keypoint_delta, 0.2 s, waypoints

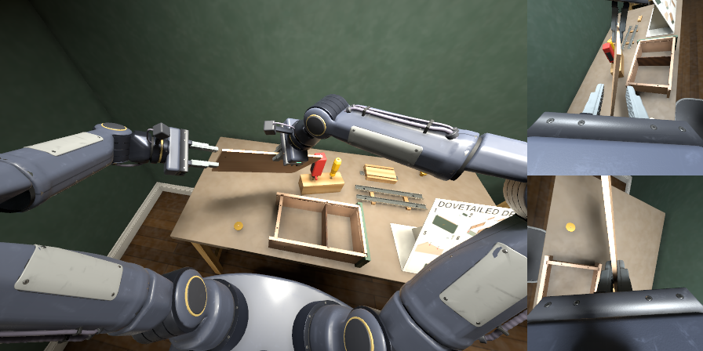R 40 416 411, -37 85 36, -8 -42 90, 6. L -141 393 384, 82 49 30, 8 42 -90, 36. Base. Camera 1582, 0 78 63, 100 0 0

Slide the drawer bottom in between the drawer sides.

R500499500499498505500503495 L512506504 B500500500
